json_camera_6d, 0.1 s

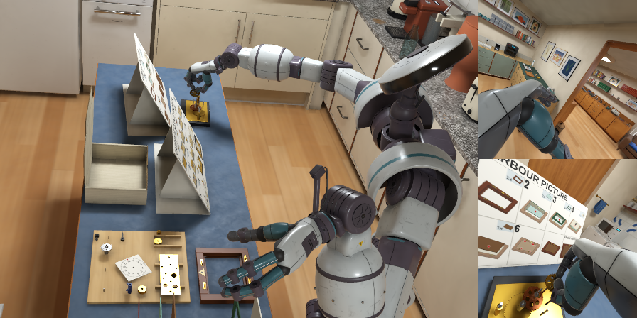R -190 -302 2582, -25 76 60, -86 -46 23, 0, tips 24 45 133, 27 70 136, 9 55 81. L -11 185 1095, -95 22 20, 7 -48 87, 119, tips 21 14 152, 30 -130 154, 6 -130 154. Base. Camera 1396, 15 -80 -58
{"right": {"position": [-0.190, -0.302, 2.582], "rotation": [-0.447, 0.455, -0.770, -0.858, -0.461, 0.225], "gripper": 0.000, "thumb": [0.024, 0.045, 0.133], "index": [0.027, 0.070, 0.136], "middle": [0.009, 0.055, 0.081]}, "left": {"position": [-0.011, 0.185, 1.095], "rotation": [-0.292, -0.848, -0.443, 0.074, -0.481, 0.873], "gripper": 0.119, "thumb": [0.021, 0.014, 0.152], "index": [0.030, -0.130, 0.154], "middle": [0.006, -0.130, 0.154]}, "base": [0.000, 0.000, 0.000]}

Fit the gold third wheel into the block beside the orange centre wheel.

{"right": {"position": [-0.190, -0.301, 2.585], "rotation": [-0.427, 0.357, -0.831, -0.859, -0.447, 0.250], "gripper": 0.000, "thumb": [0.025, 0.048, 0.131], "index": [0.027, 0.067, 0.134], "middle": [0.009, 0.056, 0.081]}, "left": {"position": [-0.012, 0.186, 1.095], "rotation": [-0.292, -0.848, -0.443, 0.073, -0.481, 0.873], "gripper": 0.119, "thumb": [0.021, 0.013, 0.152], "index": [0.030, -0.130, 0.154], "middle": [0.006, -0.130, 0.154]}, "base": [0.000, 0.000, 0.000]}
